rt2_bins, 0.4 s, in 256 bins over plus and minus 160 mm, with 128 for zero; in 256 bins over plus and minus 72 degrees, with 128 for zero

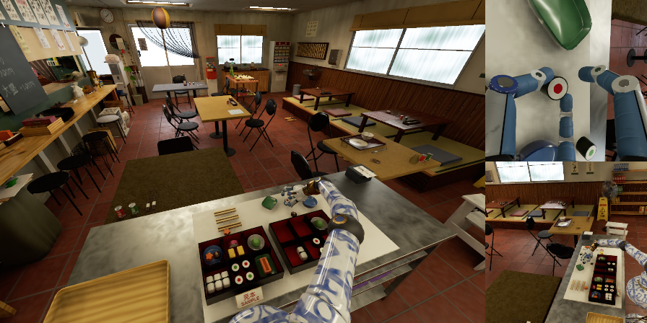R 661 -358 851, 55 33 -77, 78 -53 33, 37, tips 0 -26 147, 23 13 147, -23 14 147. Base. Camera 24 122 1599, 79 -27 -55, -32 -95 0

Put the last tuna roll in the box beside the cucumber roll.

0 128 128 128 128 128 128 225 128 130 127 126 128 126 131 126 127 128 128 128
